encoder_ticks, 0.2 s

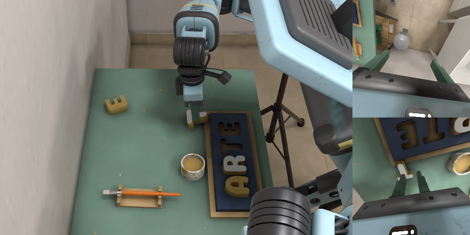R joints 123 39 -85 116 -82 96 -101, 435 -146 73, -11 1 -99, 3 100 1, 29. L joints 35 123 19 94 125 -105 14, 395 477 330, 0 0 -100, 0 100 0, 110. Torso joints 300. Base. Camera 525 749 1016, -3 -68 -73, -100 2 2
3453,2493,1083,3365,1120,3135,898,29,2448,3443,2267,3122,3475,855,2213,110,300,0,0,2048

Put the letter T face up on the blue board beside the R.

3442,2522,1089,3340,1153,3157,816,47,2448,3443,2267,3122,3475,854,2212,110,300,0,0,2048
